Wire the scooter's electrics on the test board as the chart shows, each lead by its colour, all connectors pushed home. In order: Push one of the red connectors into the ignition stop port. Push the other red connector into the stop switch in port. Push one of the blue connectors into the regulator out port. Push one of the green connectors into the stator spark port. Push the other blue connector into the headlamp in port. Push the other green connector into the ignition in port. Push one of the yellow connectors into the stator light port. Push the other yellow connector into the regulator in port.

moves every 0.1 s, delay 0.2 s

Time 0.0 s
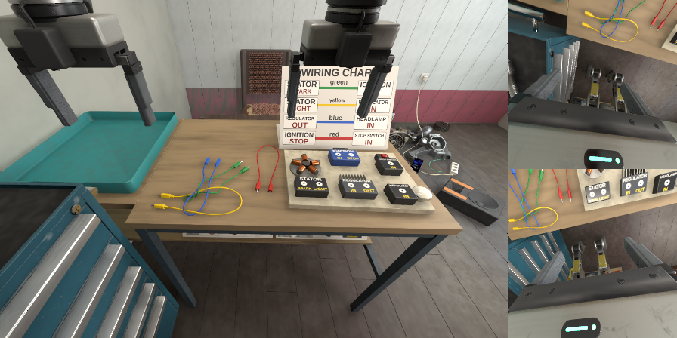C542 R530542332500600500600500499110e588498289 L445539321500600500600500500110e392496273 E500542

hold
B500500496
B500500487
B500500474
R501500500 L501500500 B500500461
B500500450
R501500500 L501500500 B500500441
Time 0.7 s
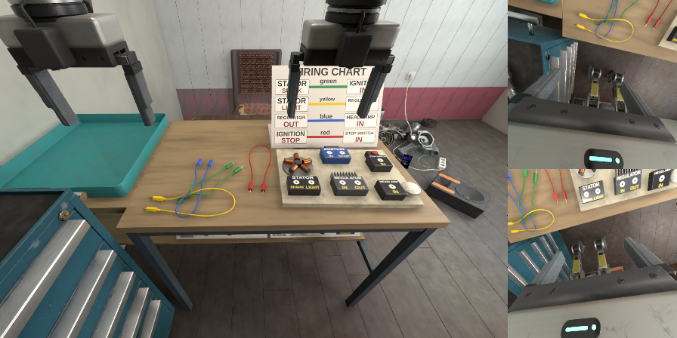C542 R530542332500600500600500499110e587498291 L445539321500600500600500500110e392496271 E500542

R501500500 L501500501 B500500434
B500500429
R501500499 L501500500 B500500426
B500500425
B500500427
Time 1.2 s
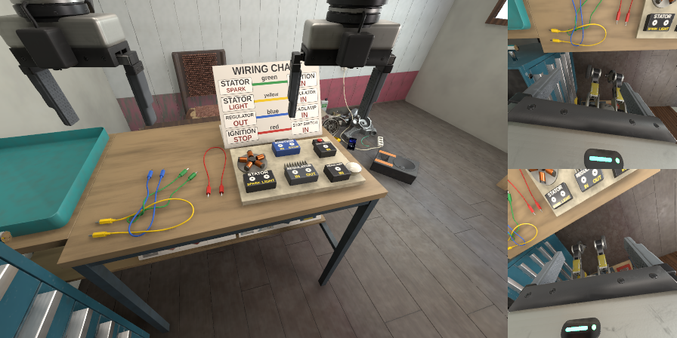C542 R531542332500600500600500499110e586498292 L445539321500600500600500500110e391496270 E500542

B500500431
B500500438
B500500447
R499500500 B500500457
L499500500 B500500469
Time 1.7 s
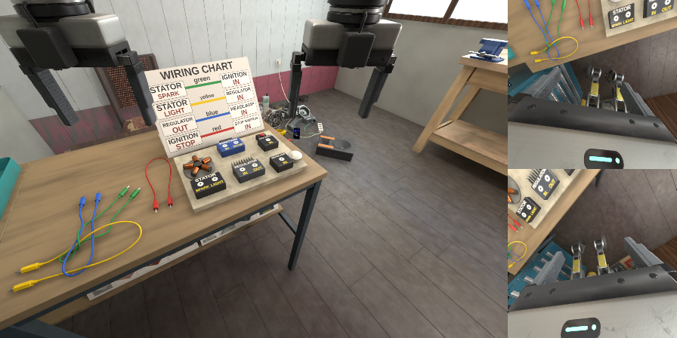C542 R531542332500600500600500499110e587498291 L445539321500600500600500500110e392496271 E500542

R499500501 B500500482
L498500499 B502500495
R499500500 B512500506
B528500516
B542501523
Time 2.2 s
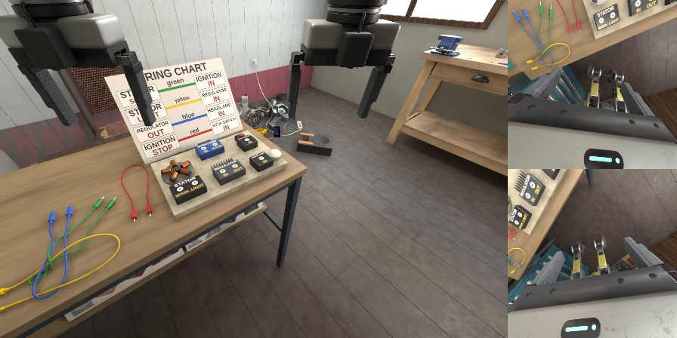C542 R530542332500600500600500499110e588498289 L445539321500600500600500500110e392496273 E500542

R499502504 B549501527
L499501501 B547501527
B538501522
B524501513
R501499498
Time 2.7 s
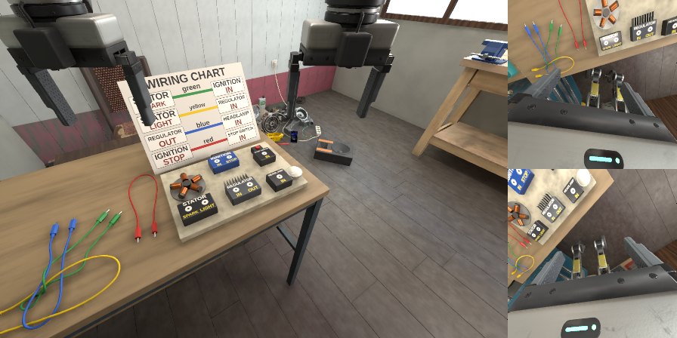C542 R530542332500600500600500499110e588498286 L445539321500600500600500500110e393496271 E500542

hold
hold
hold
hold
hold
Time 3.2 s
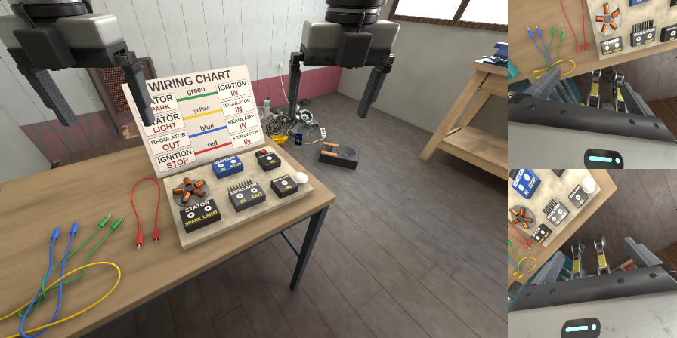C542 R530542332500600500600500499110e588498290 L445539321500600500600500500110e392496273 E500542

hold
E506501
E527504
E557508
E584512
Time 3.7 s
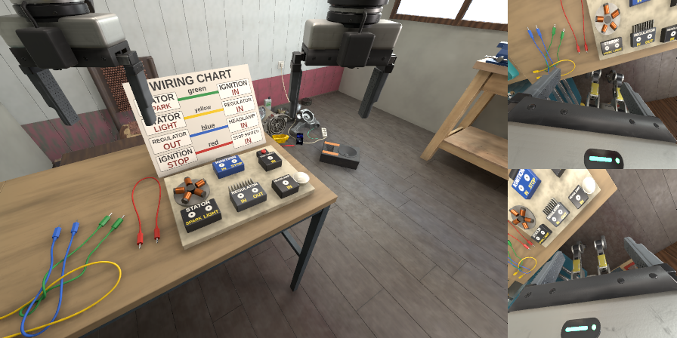C542 R532542332500600500600500498110e589498288 L446539322500600500600500498110e393496274 E501542

E595514
E584512
E555508
hold
hold
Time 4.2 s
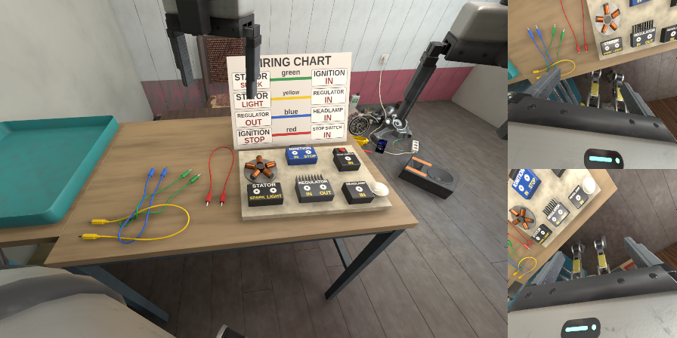C546 R571541310500600500590500457110e605496247 L488538336500600500591500457110e420495315 E525545

hold
hold
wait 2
R503500493 L494512501496498502460
R507500485 L488526502492496504460
R509500481 L483537504489494505460
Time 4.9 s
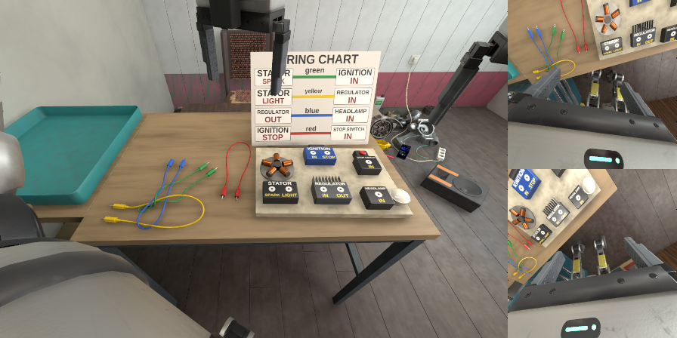C546 R575540306500600500588500452110e605496241 L495538337500600500588500452110e426495319 E529546

R510500478 L481543504487493506478
R511500475 L479546504485493507500e498519508
R512500473 L479546504485493507500e499519507
R513500472 L479545504485492506500e499521507
R514500470 L479545505485492505500e501523508
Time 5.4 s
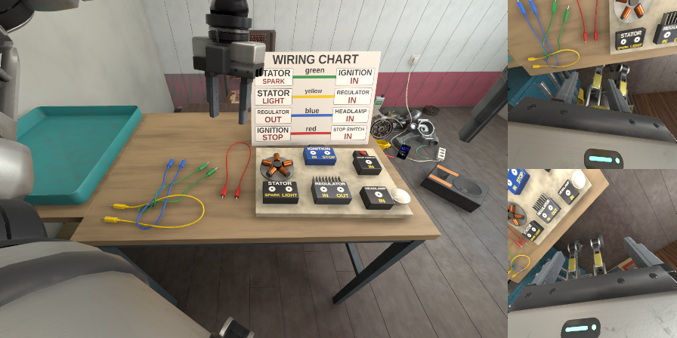C546 R580541295500600500588500452110e611498231 L486558339491597478592500462052e424504323 E529546

R514500469 L480545505485493504500e503523508
R515500468 L481545504485493504500e506524508
R515500467 L482545504485493504500e509525508
R515500467 L483544504486493503500e513526509
R515500467 L486540503487494503500
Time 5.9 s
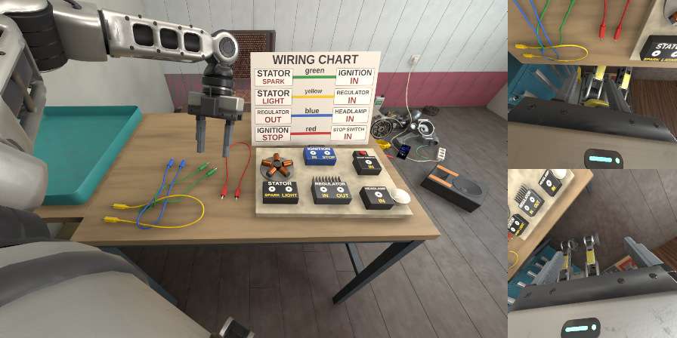C546 R588541278500600501588500452110e618502214 L474583341488585449597500476052e425517328 E529546

R515501468 L489536502489495502500
R515500469 L493530501492496501500
R514500469 L496524500495497501500
R513500470 L499514500497498501500
R513500473 L500506500
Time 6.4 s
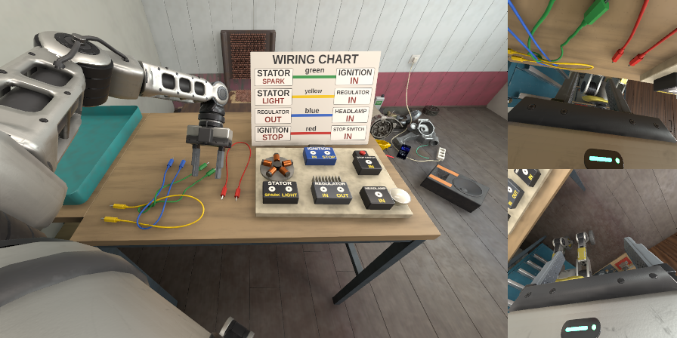C546 R596541260500600501588500452110e620510197 L467604342491570429599500487052e433531332 E529546

R511500475
R510500477e496511478
R509500481e494503481
R507500485e494500485
R504500490e496501489
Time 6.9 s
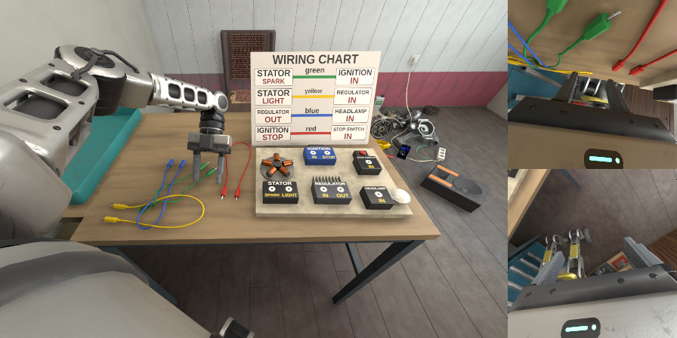C546 R603541246500600501588500452110e619518183 L467608342491568427599500488052e435535332 E529546

Re498500495
R501500499
hold
hold
L512496500
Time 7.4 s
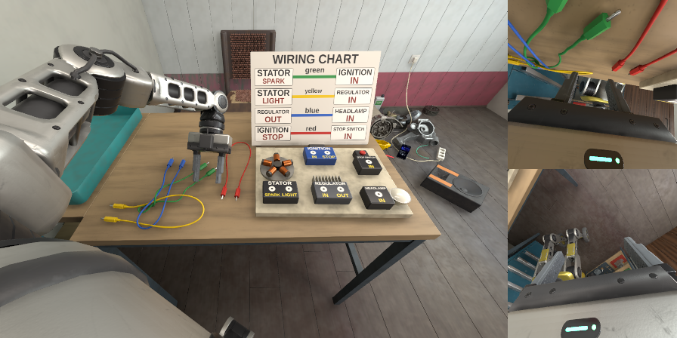C546 R605541241500600500588500452110e617518178 L467608342491568427599500488052e435534332 E529546

L524494500500501499500
L527497500
L522502499500501500500e519501503
L512504499
L504504500
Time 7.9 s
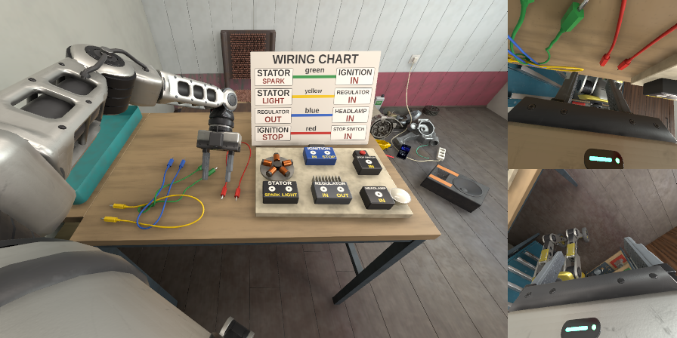C546 R605541241500600500588500452110e617518178 L475606342491568427599499487052e439535333 E529546

hold
hold
hold
hold
hold
L500507500500499500473
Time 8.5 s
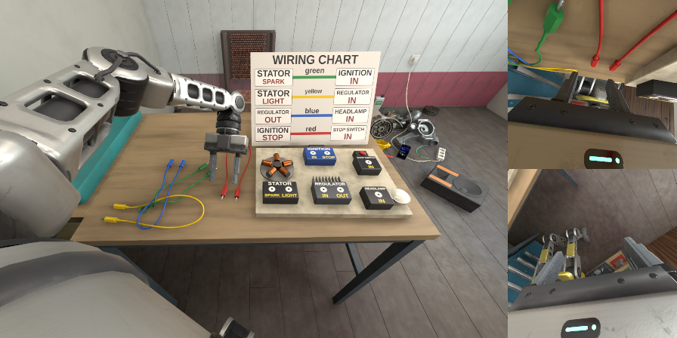C546 R605541241500600500588500452110e617519178 L478608342491568427599500487052e443536333 E529546

L500514499500498500500
L500519499500498500500
L500520500e503516498
L500515499e502515499
L499508500
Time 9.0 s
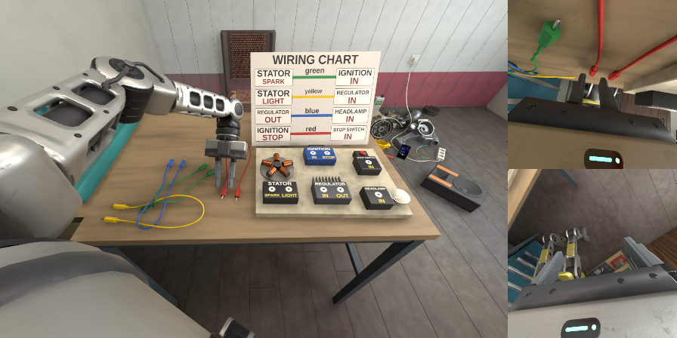C546 R605541241500600500588500452110e617519178 L478614342492568427599500489025e444539333 E529546

L499503500
hold
hold
L500502500500500501475
hold
hold
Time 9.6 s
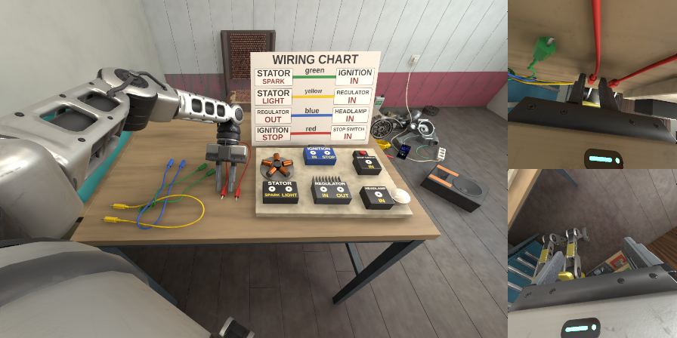C546 R605541241500600500588500452110e617519178 L478617342492568427599500489025e445543333 E529546

hold
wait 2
L504489502506499499500
L510475505513499499500
L521463509520499498500
L531460512524498498500e489460499
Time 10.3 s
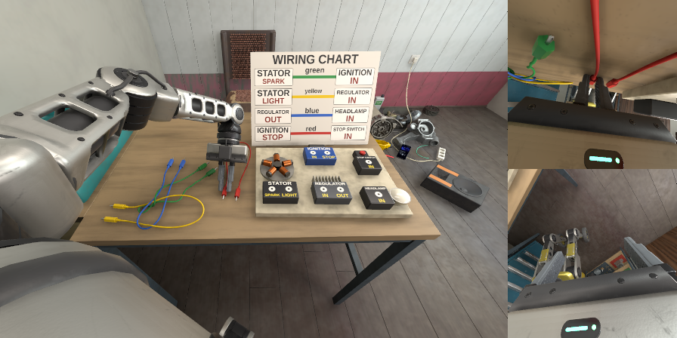C546 R605541241500600500588500452110e617519178 L479615342493570429599500490012e443541333 E529546

L539464515526498497500e500462499
L543471516526498498500e509470499
L547477517526498498500e519476500
L549482518527498498500
L551489519527498498500
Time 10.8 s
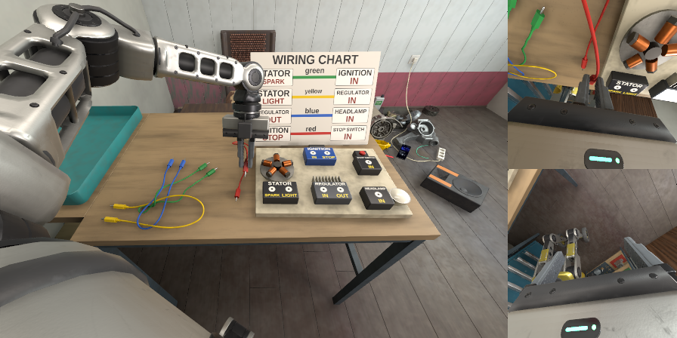C546 R605541241500600500588500452110e617519178 L496597349497594467600501493012e439521332 E529546

L553493519527498498500
L553495519528498499500
L553496519528497499500e552488491
L553496520528498499500e555493487
L552497520527498500500e553509487
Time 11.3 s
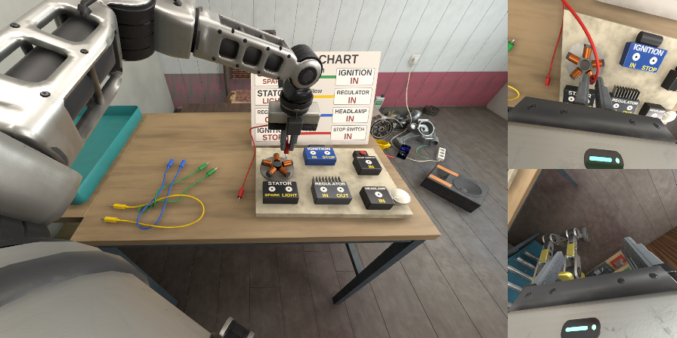C546 R605541241500600500588500452110e617519178 L525590359500599517600501497012e459512331 E529546

L549504518526498500500e552522486
L544510516524498500500e547529484
L531517511518499500500e534531487
L516520506511500500500e520526492
L505515504505500500500e507520498
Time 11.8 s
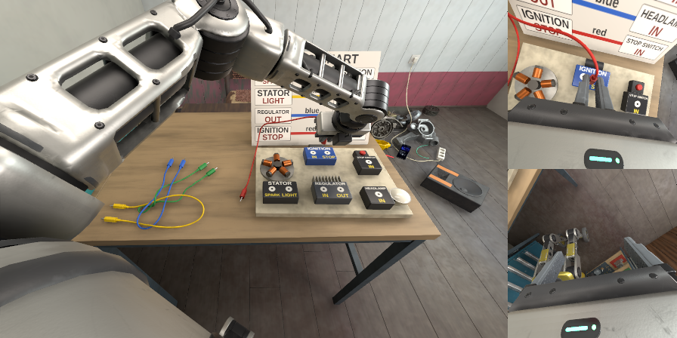C546 R605541241500600500588500452110e617518178 L552591369499579561600500501012e487518324 E529546

L500508502e500511501
Le500504501
L499501500
hold
hold
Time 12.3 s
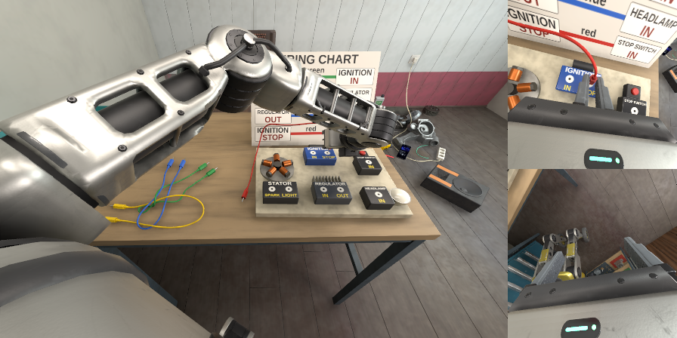C546 R605541241500600500588500452110e617519178 L557597371499573569600500502012e492527322 E529546

hold
L500500500501499500500
hold
L500501500500500500500
hold
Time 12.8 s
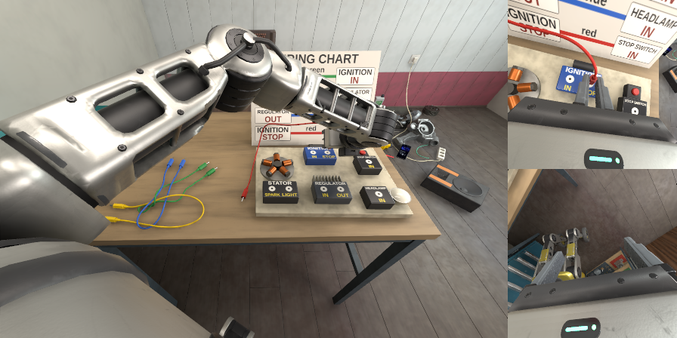C546 R605540241500600500588500452110e617518178 L556597371498572569600500502012e493527322 E529546

hold
hold
hold
L500501500
L500503500
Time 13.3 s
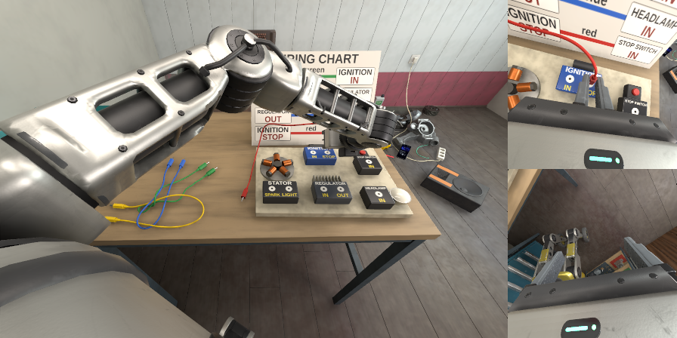C546 R605540241500600500588500452110e617518178 L556597371498572569600500502012e493527322 E529546

L500504500
L500505500
L500507500
L500508500
L500506500
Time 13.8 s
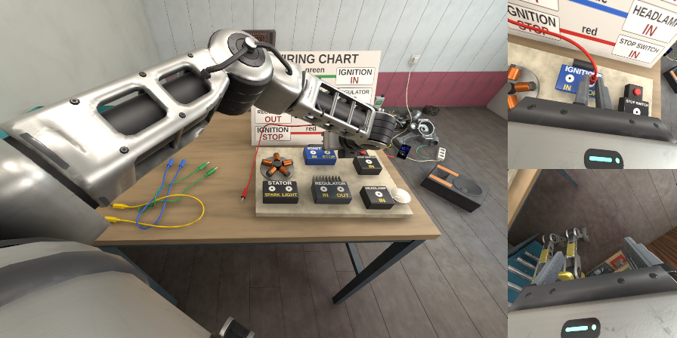C546 R605540241500600500588500452110e617518178 L556598371498572569600500502012e493528322 E529546

hold
L500503500
hold
hold
hold
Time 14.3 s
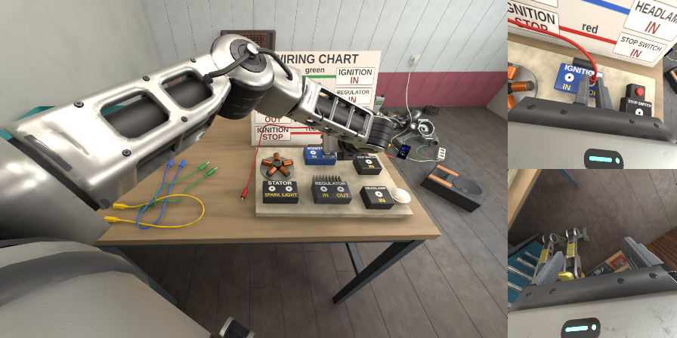C546 R605540241500600500588500452110e617518178 L556600371498572569600500502012e493529322 E529546

hold
L500506500
L500510500
L500513500
L500515500
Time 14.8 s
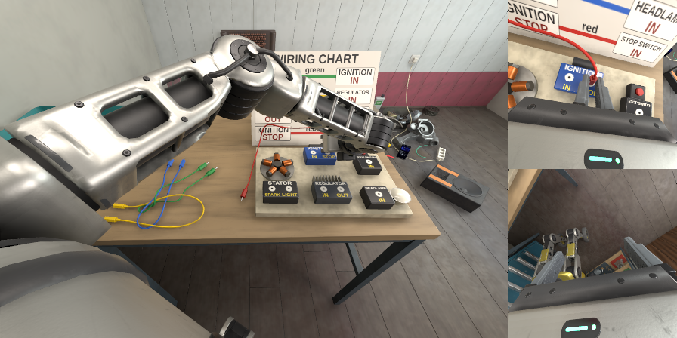C546 R605540241500600500588500452110e617518178 L556600371498572570600500502012e493530322 E529546

hold
hold
hold
L500506500
L500503500
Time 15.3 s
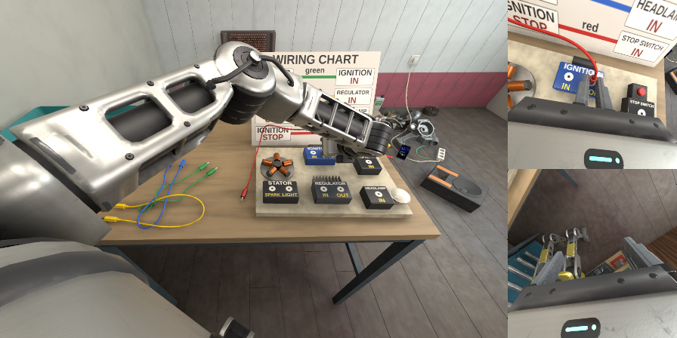C546 R605540241500600500588500452110e617518179 L557602371498571571600500503012e494531322 E529546

L500500500
L500499500
hold
hold
L500499500500500500514
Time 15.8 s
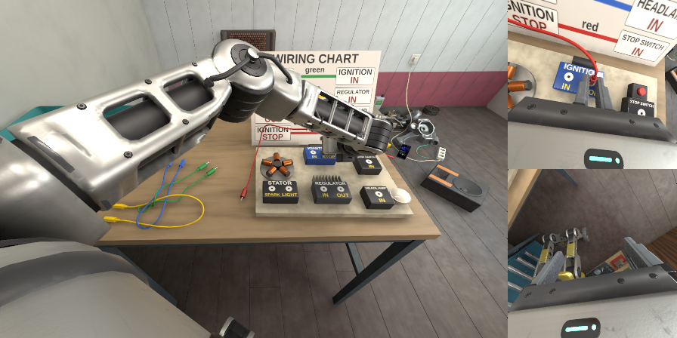C546 R605540241500600500588500452110e617518178 L556602371498572569600500502012e493531321 E529546

hold
hold
hold
L499494494
L499484485498501500500
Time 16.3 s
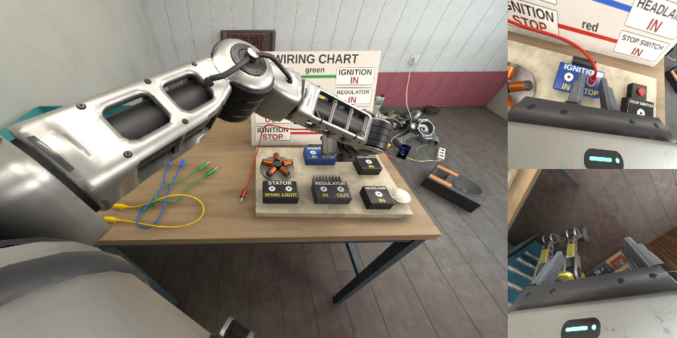C546 R605540241500600500588500452110e617518178 L556601371499572569600500502026e493531322 E529546

L496472480493502500526
L488463480486503500500e475467511
L477462481480504501500e463465513
L464468482477505501500
L454477482475506501500
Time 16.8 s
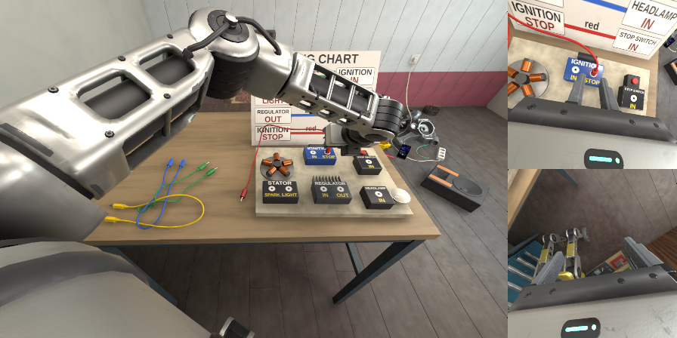C546 R605541241500600500588500452110e617518178 L554590363501579561600500499026e486521325 E529546

L448485482474506502500
L446492481474506503500
L445499481475506504500
L446508481474506504500
L449518482474506504500e464515501
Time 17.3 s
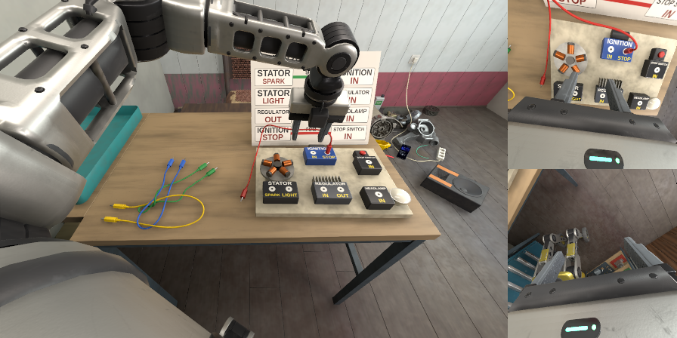C546 R605541241500600500588500452110e617519178 L530579353503598520599500488052e458514332 E529546

L453529483474506505500
L458537485475505506500
L464540487478505506500
L470540489481504505500
L478536492486503504500
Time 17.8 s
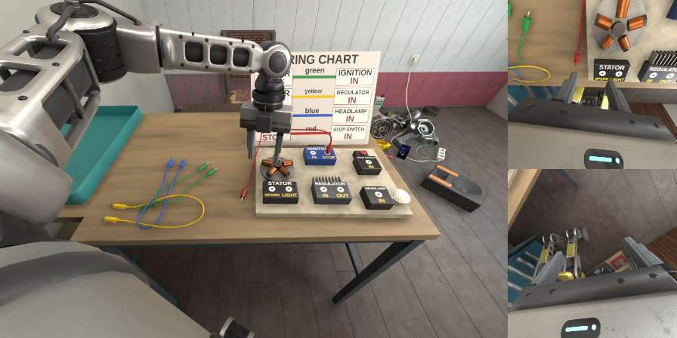C546 R605541241500600500588500452110e617519178 L503590344494596474597500477052e440523333 E529546

L486529495491503503500
L493520497495502502500
L498510499e503502500
L500504500
hold
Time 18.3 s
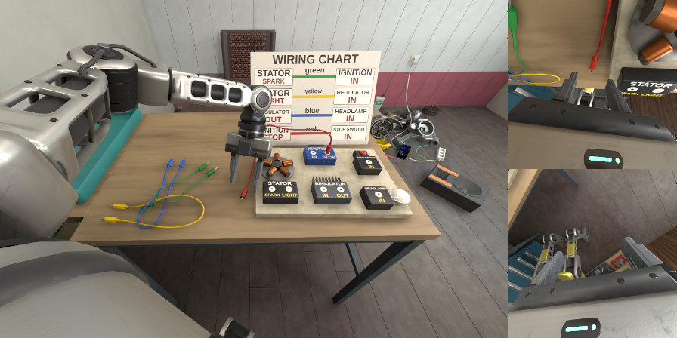C546 R605541241500600500588500452110e617519178 L493607340486587452596500471052e441535333 E529546

L500500500
hold
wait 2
L499507500500500500473
L499514499
L499519499
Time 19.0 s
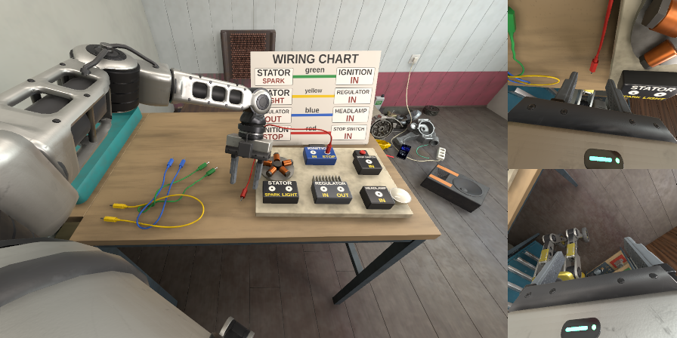C546 R605540241500600500588500452110e617518178 L492608340486587452596500471047e442534333 E529546

L500519499
L500514500
L500508500
L500504500
hold
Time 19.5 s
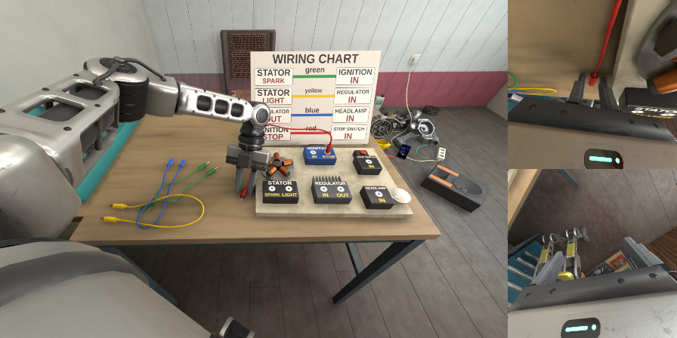C546 R605540241500600500588500452110e617518178 L492617340486587452596500471025e443539333 E529546

L500502500500500500475
hold
hold
hold
hold
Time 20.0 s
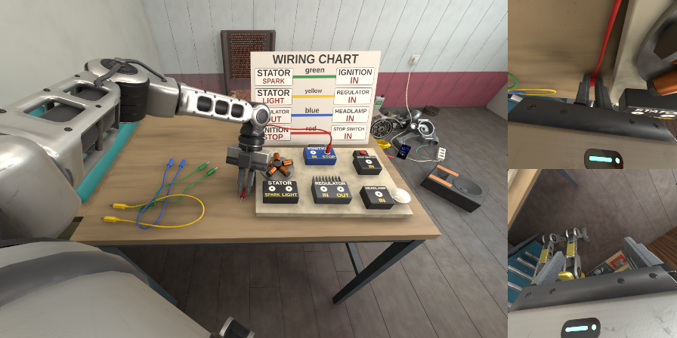C546 R605540241500600500588500452110e617518178 L492617340486587452596500471011e443539333 E529546

hold
L505490501505501498500
L512477504510502497500
L522466507515502495500e496473501
R500500500 L531463509519502494500
L539467511522503493500
L546473512522504492500
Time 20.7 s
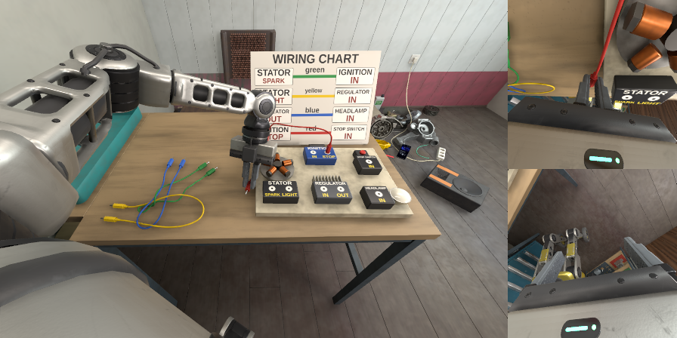C546 R605540241500600500588500452110e617518178 L497609341489593465595500469011e442532333 E529546

L550479512522503491500
L552484513523503491500
L553488513523503491500e532487498
L554491513523503490500
L555493514523504490500
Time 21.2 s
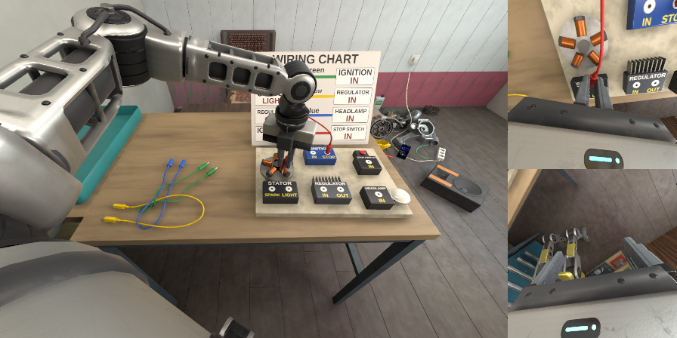C546 R605541241500600500588500452110e617518178 L522595348502600507593500464011e452523334 E529546

L555495513523504490500
L555496513522503490500
L555495513522503489500e540505489
L555495513522503489500e541507486
L554496512522503489500
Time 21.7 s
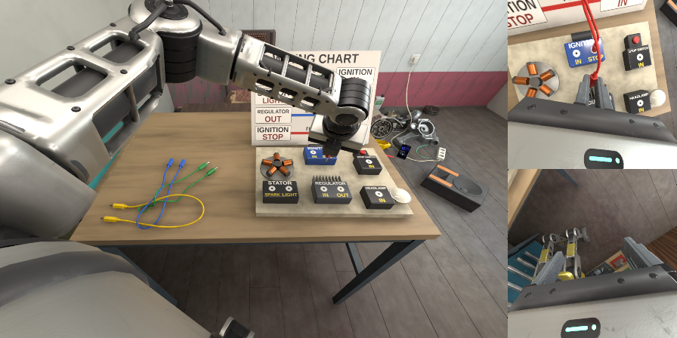C546 R605540241500600500588500452110e617518178 L553590355521586546591500458011e472521331 E529546

L549503510521503489500
L542512509518503491500
L528517506513502493500
L515519504508501496500
L506514503504501498500
